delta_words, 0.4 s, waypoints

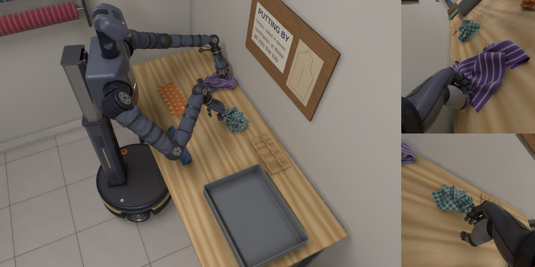R 89 1293 1119, -10 99 -1, 99 10 12, 26, tips 15 26 125, 21 68 125, 4 67 125, -13 68 122, -28 69 109. L 134 1401 1553, 2 100 -4, -48 4 88, 1, tips 16 -43 121, 21 -58 123, 4 -61 123, -12 -60 122, -28 -62 110. Base. Camera 1414, 1 79 61, 100 -1 0

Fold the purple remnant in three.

R near 1 tipaway 0 open 1t500500500i500501500m500500500r500500500l500500500 L down 2 tipaway 0 open 8t498508503i500499501m500500501r500504500l500503500 B500500500
